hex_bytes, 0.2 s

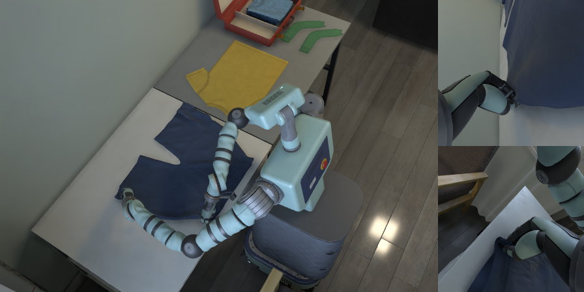R -146 1811 725, 0 100 0, -56 0 -83, 0, tips 12 35 103, 16 47 104, 3 46 104. L -530 1810 830, -55 83 11, 3 15 -99, 0, tips 13 -36 103, 17 -47 104, 4 -46 104. Base. Camera 1955, -5 86 51, 100 6 0

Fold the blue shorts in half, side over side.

800800800800800800FFF8008008007FB7F97F18037FB7F3800800800800800800FFF8037F17F380180F7F67FE810805800800800
